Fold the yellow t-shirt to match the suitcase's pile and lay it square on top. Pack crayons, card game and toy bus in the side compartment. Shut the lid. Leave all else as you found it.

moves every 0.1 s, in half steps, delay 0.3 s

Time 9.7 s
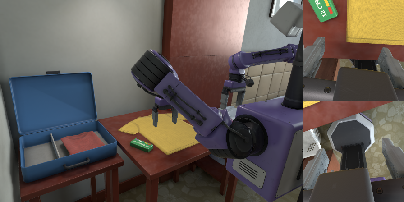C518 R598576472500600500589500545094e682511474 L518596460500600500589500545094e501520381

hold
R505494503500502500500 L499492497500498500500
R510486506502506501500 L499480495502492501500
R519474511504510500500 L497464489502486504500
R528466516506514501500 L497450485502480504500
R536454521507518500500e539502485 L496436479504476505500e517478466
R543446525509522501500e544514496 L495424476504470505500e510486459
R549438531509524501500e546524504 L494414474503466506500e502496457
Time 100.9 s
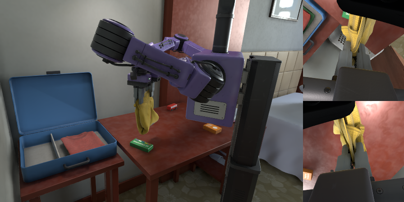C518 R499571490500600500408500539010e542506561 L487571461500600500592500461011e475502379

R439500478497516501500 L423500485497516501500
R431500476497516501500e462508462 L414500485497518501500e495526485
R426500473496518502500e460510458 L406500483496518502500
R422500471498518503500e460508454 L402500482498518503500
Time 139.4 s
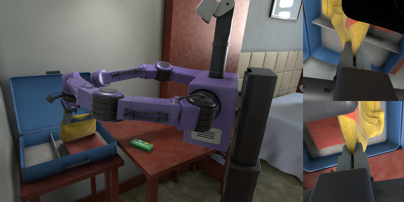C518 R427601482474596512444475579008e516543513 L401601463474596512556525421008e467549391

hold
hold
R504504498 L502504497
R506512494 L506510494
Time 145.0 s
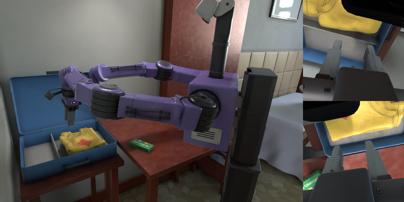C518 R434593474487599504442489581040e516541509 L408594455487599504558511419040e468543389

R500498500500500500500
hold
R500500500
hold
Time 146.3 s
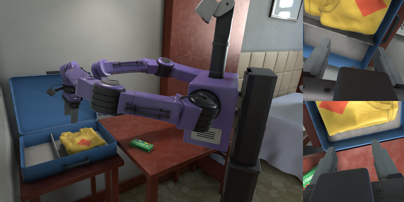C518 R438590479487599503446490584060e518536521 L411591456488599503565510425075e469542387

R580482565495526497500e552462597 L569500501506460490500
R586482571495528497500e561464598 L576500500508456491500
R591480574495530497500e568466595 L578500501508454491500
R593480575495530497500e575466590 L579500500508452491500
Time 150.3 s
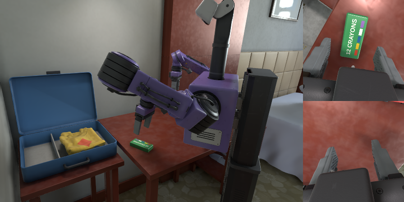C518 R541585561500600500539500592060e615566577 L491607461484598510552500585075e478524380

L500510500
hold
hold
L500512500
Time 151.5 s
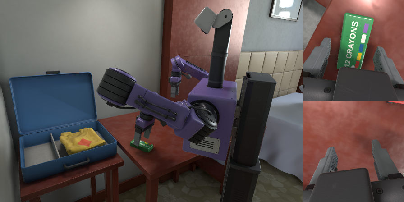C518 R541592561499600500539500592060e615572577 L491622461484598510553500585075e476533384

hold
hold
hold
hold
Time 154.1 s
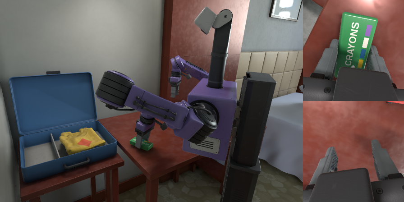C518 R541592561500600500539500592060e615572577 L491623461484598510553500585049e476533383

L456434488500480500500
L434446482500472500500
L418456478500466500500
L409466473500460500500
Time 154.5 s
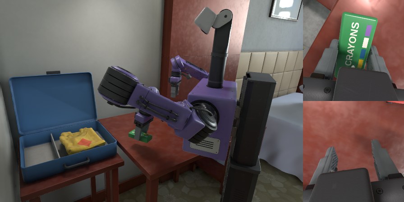C518 R541592561500600500539500592060e615572577 L489612460483598509549500587049e479529378

L406470471500458500500e509504473
L403470472500458500500
L403470472499458502500
L403470472499458502500
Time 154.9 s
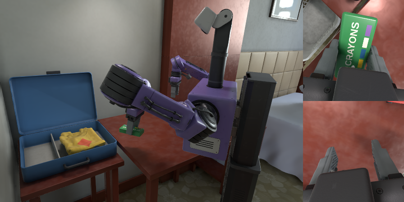C518 R541592561499600500539500592060e615572577 L476605457482598506532500595049e482528372

L403472472499458502500
L401474471499460502500e499500502
L399480471500460500500e494504506
L392488472500460500500e490508513
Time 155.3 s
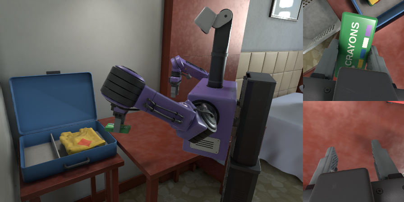C518 R541592561499600500539500592060e615572577 L461600452481598502510500600049e483528370

L389496472500462500500e486508520
L384500472499462502500e484510528
L383502474499464502500e481512533
L385506475499464502500e478514538
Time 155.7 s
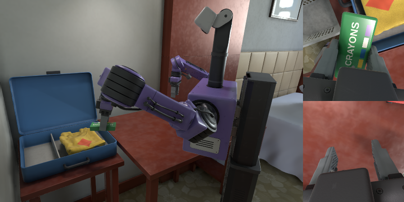C518 R541592561499600500539500592060e615572577 L444597448482598498487500599049e482529372

L387506476501466503500e476516542
L396506476501468503500e478516543
L405506480501470503500e479518544
L418504482499474502500e482518543
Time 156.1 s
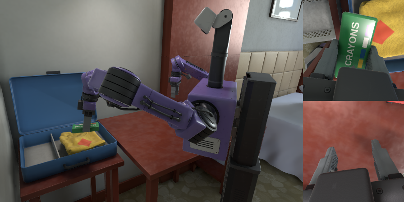C518 R541592561499600500539500592060e615572577 L426598444483598494467501595049e478531377

L430502485499478502500e482520538
L444502488499482502500e485516533
L457502491501486503500
L471502495
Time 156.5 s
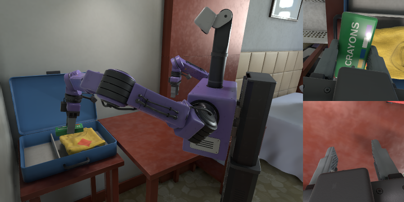C518 R541592561499600500539500592060e615572577 L411599440484598491452501588049e475534384

hold
hold
L500498500500500500500
hold
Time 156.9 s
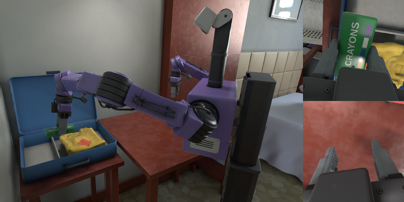C518 R541592561500600500539500592060e615572577 L404599439484598490446500584049e474536387

hold
L489506496
L475512488500498500500
L456522479
L440530472500496500500
L429538468
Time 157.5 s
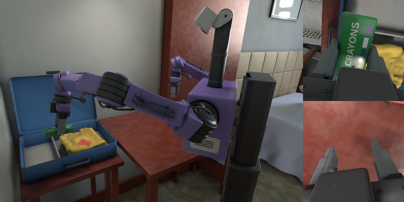C518 R541592561499600500539500592060e615572577 L403599438484598490446500584049e473537388

L423544465500496500500
L430554469
L442564473499496502500
L460578481
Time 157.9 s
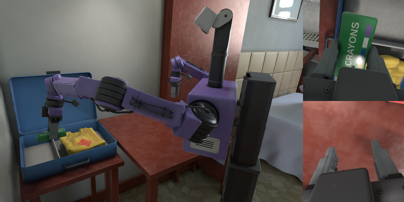C518 R541592561499600500539500592060e615572577 L394604434485598489444500583049e470543393

L477590489
L489600496
L495604497e494558506
L498600499
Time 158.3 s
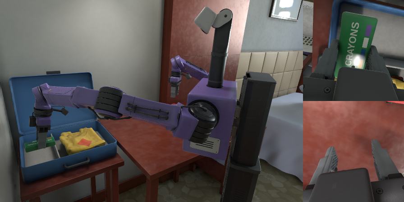C518 R541592561499600500539500592060e615572577 L385615430485598489443501582049e468553400

L498592499
L499574502
L499558502
L500540500
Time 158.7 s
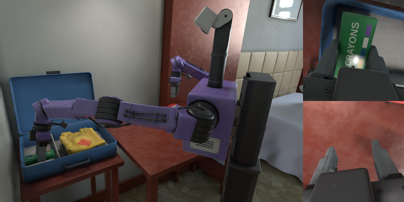C518 R541592561499600500539500592060e615572577 L384631429485598489442501582049e467562402

L500528500
L500522500
L500520500
L500526500
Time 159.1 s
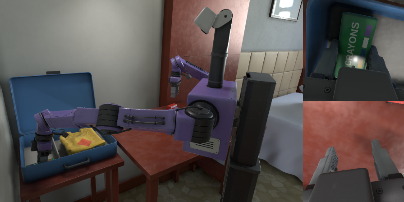C518 R541592561499600500539500592060e615572577 L384640430485598489443500582049e467567404

L500530500
hold
L500526500
hold
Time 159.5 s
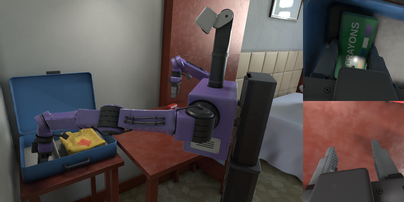C518 R541591561499600500539500592060e615572577 L384641430484598489442500582049e467568405

hold
L500510500
L500498500
L500496500
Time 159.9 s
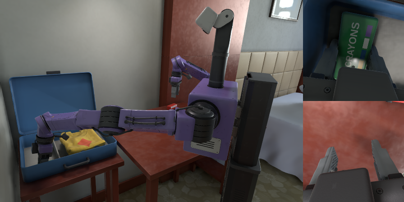C518 R541592561499600500539500592060e615572577 L384642430484598488442500582049e468568405

hold
hold
hold
hold
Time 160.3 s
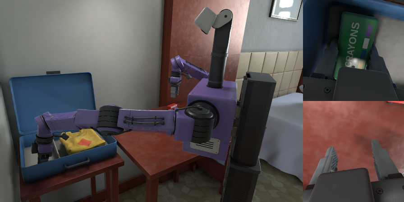C518 R541592561500600500539500592060e615572577 L384642430484598489443500582049e467567404

hold
L500496500500500500513
L500494500
L500490500
L500488500
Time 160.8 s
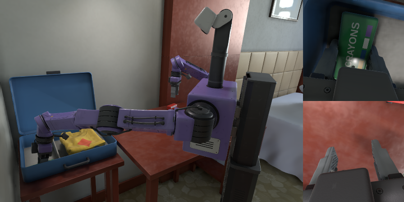C518 R541592561500600500539500592060e615572577 L384642430485598489443500582049e467567404

L500476500
L500460500
L502434501
L506414501
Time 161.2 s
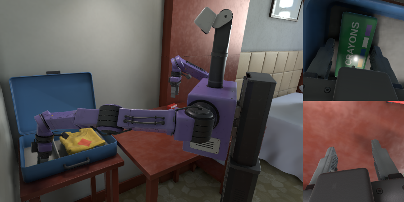C518 R541592561500600500539500592060e615572577 L384640430485598489443500582062e467566404

L510398506
L516392512502502497500e506442478
L529394526503504495500e508444479
L541400537505506491500
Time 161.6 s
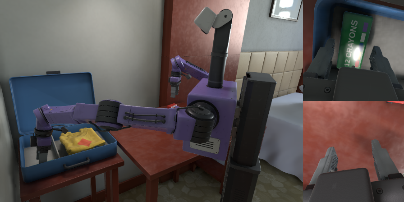C518 R541592561500600500539500592060e615572577 L384630430484598489443500582062e467558401

L553406549505508491500
L558408555506508490500
L560412556506508490500
L558418552506508490500
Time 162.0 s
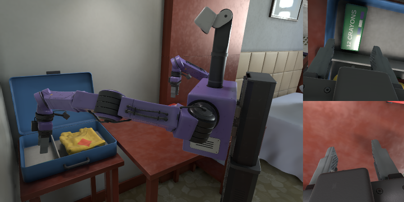C518 R541592561500600500539500592060e615572577 L388613434487599491444500583062e469549398

L548432544506508490500
L537448535
L524468523503504495500
hold
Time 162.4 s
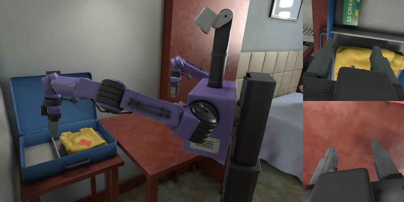C518 R541592561500600500539500592060e615572577 L397599443491599495448500586062e471541397

hold
L502498501
hold
hold
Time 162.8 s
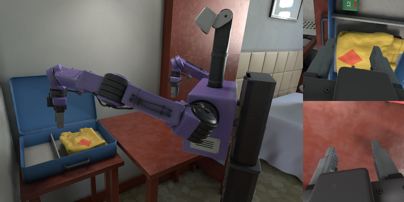C518 R541592561500600500539500592060e615572577 L401594446493600496450500587062e472539398

L517492510501508498527
L538484522499516497500e506488485
L566474541499528497500e510480476
L585466552499538497500e514470476
L599458560501544498500e518464478
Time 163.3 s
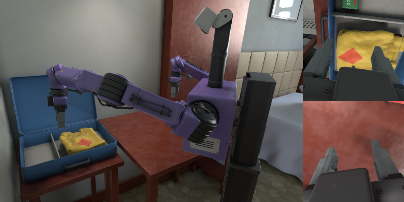C518 R541592561500600500539500592060e615572577 L403593448494600497453500588090e472538397

L605456563502546497500e518464485
L608456565500546496500e517470491
L606458561500544496500e515470497
L592464553500540496500
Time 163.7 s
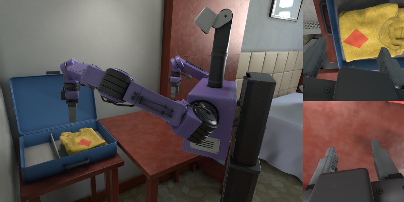C518 R541592561500600500539500592060e615572577 L417587456494600498473500596089e475533393

L573472542500532496500
L547482527
L524492514501510498500
hold
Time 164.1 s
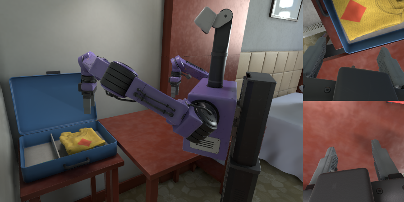C518 R541592561500600500539500592060e615572577 L433581465496600499495500600089e477528393

hold
hold
L515504506
L532508512
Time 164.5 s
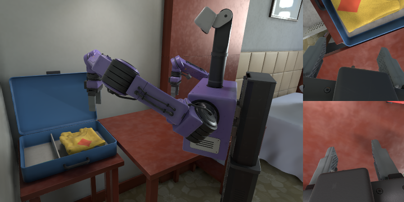C518 R541592561500600500539500592060e615572577 L436580467496600500500500600089e478528393

L556516519
L574520524500498500500e506492497
L593526531499496497500e507490500
L606532536e509488505
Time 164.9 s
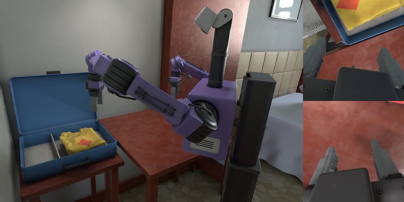C518 R541592561500600500539500592060e615572577 L439582469496600500500500600089e478527393

L619536539499496497500e511482513
L626538541501496498500e512480519
L631538541501496498500e514480527
L632538544501496498500e514482536
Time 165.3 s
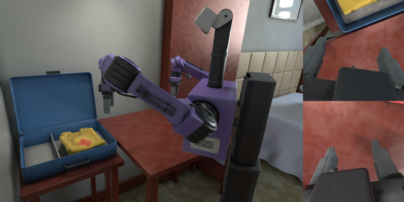C518 R541592561500600500539500592060e615572577 L455586474497600500498500600089e479525394

L630538543499496497500e516482544
L630538543499496497500e518482552
L630538543500496496500e520482558
L632538544502496497500e523484564
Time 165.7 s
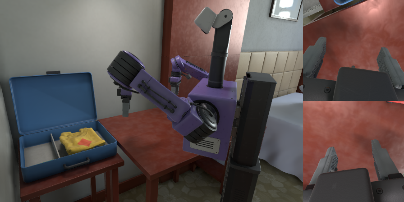C518 R541592561500600500539500592060e615572577 L476592481497600500495500600089e482521399

L632538544502496497500e526484571
L632538544501496498500e532486576
L628538542501496498500e535490578
L624536542501496498500e540494579
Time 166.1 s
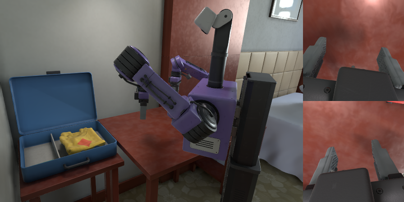C518 R541592561500600500539500592060e615572577 L496598488499600500493500600089e485518409

L611534536e538496573
L598528531501498498500e536498565
L577522526501498498500
L560516521501498498500
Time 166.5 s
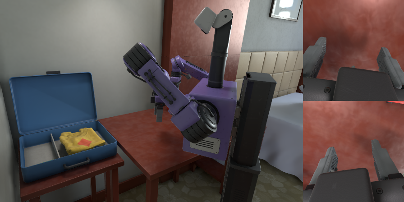C518 R541592561500600500539500592060e615572577 L516604495499600499491500600089e492517422

L537510512
hold
L506502501
hold
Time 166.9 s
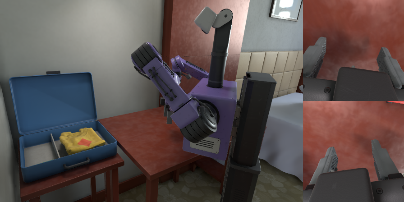C518 R541592561500600500539500592060e615572577 L527608498499600500490500599089e496517429

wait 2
B500500496
B500500483
B499500465
R503500502 L503500502 B498500447
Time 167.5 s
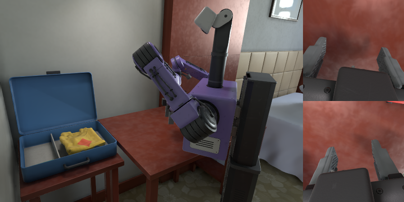C518 R541592561499600500539500592060e616572577 L528608499500600500490500599089e497517430

B498500436
B498500431
B498500434
B499500441
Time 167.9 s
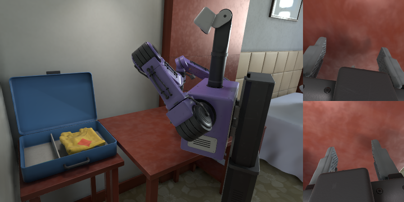C518 R554592564500600500549500587060e633572571 L534608504500600500501500600089e496517441

B499500454
B499500472
hold
R497498498 L497498498 B500500498
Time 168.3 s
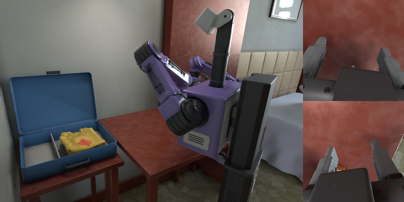C518 R576592567499600500564500577060e654572560 L546608511500600500519500598089e496517455

B500500499
B500500496
B500500494
B500500492
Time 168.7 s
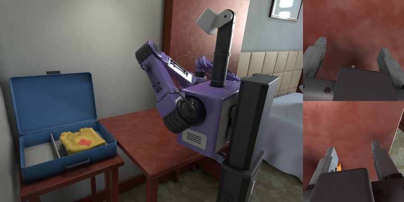C518 R580591567500600500566500575060e656572558 L548608512500600500522500598089e497517456

B500500491
B500500490
B499500488
B499500487
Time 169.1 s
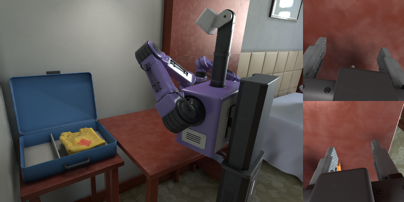C518 R582591567500600500568500574060e658572557 L549608512500600500524500597089e497517458

B500500486
B500500485
B499500484
B499500483
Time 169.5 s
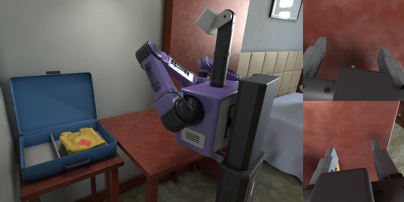C518 R587591566500600500570500571060e662572554 L552608513500600500527500596089e497517461

R501500498 L501500498 B500500482
B500500481
B499500481
B499500482
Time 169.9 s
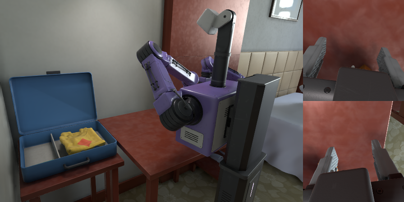C518 R592591566500600500573500568060e668572549 L555608514500600500531500595089e498517465

B500500482
B500500481
B499500481
B499500482
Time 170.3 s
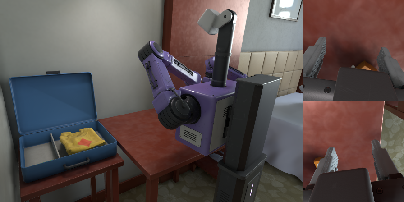C518 R599592565500600500577500564060e673572545 L559608515500600500536500593089e500517469

B500500482
B500500483
B499500484
B499500485
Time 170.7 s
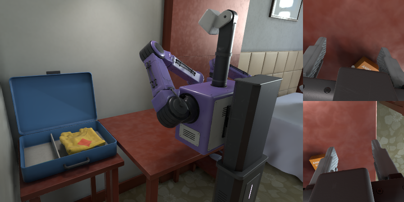C518 R605592564500600500580500560060e678572539 L563608516500600500541500591089e501517473

B500500485
B500500486
B500500488
B500500489
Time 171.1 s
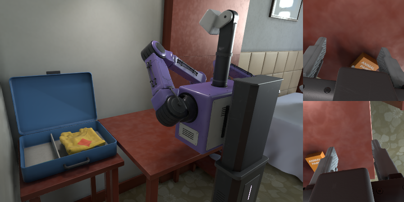C518 R611592562500600500583500556060e683572535 L566608517500600500545500589089e502517476

B500500491
B499500492
B499500494
B500500495
